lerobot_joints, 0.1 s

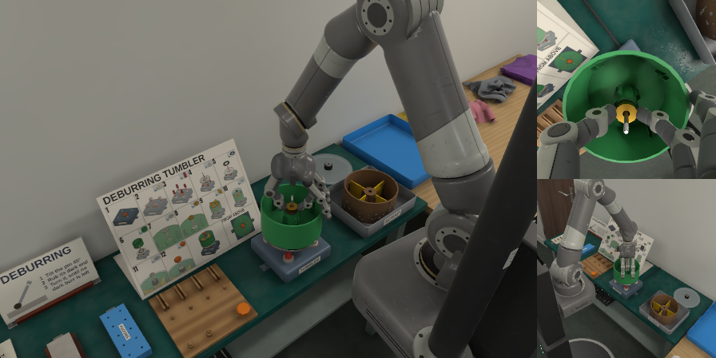R joints -21 26 -11 123 -1 37 118, 490 87 994, 0 0 -100, -55 -83 0, 25, tips 0 -26 175, 30 95 176, 0 23 178, -30 95 176. Torso joints 867. Base. Camera -245 574 1812, 67 -38 -64, -49 -87 -1
{"j1.pos": -21.2, "j2.pos": 25.6, "j3.pos": -10.9, "j4.pos": 123.4, "j5.pos": -0.8, "j6.pos": 36.8, "j7.pos": 118.1, "grip.pos": 17, "thumb_x.pos": 0.0, "thumb_y.pos": -25.6, "thumb_z.pos": 175.5, "index_x.pos": 30.3, "index_y.pos": 95.2, "index_z.pos": 175.7, "middle_x.pos": 0.0, "middle_y.pos": 22.9, "middle_z.pos": 177.5, "ring_x.pos": -30.3, "ring_y.pos": 94.9, "ring_z.pos": 176.0, "t1.pos": 867.3, "forward.pos": 0.0, "left.pos": 0.0, "turn_left.pos": 0.0}

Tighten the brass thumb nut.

{"j1.pos": -20.3, "j2.pos": 25.6, "j3.pos": -10.2, "j4.pos": 123.3, "j5.pos": -0.9, "j6.pos": 37.1, "j7.pos": 115.8, "grip.pos": 18, "thumb_x.pos": 0.0, "thumb_y.pos": -27.2, "thumb_z.pos": 175.5, "index_x.pos": 30.3, "index_y.pos": 95.0, "index_z.pos": 175.6, "middle_x.pos": 0.0, "middle_y.pos": 24.9, "middle_z.pos": 177.6, "ring_x.pos": -30.3, "ring_y.pos": 95.4, "ring_z.pos": 175.9, "t1.pos": 867.4, "forward.pos": 0.0, "left.pos": 0.0, "turn_left.pos": 0.0}
